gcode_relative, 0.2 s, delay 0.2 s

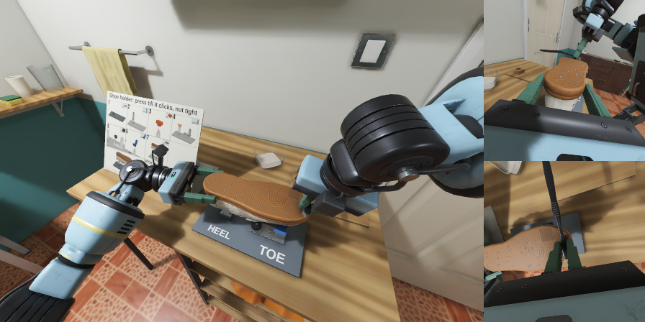R 419 -165 169, 30 3 -95, -46 -87 -18, 12. L 514 34 141, -24 -97 -1, -97 24 -2, 74. Base. Camera 215 -7 466, 77 -7 -64, -8 -100 0

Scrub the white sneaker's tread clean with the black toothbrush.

T1 G91 G1 X-4.8 Y2.9 Z0.0 A0.0 B0.0 C0.0 S0.0
T2 G91 G1 X0.0 Y0.0 Z0.0 A0.0 B0.0 C0.0 S66.0
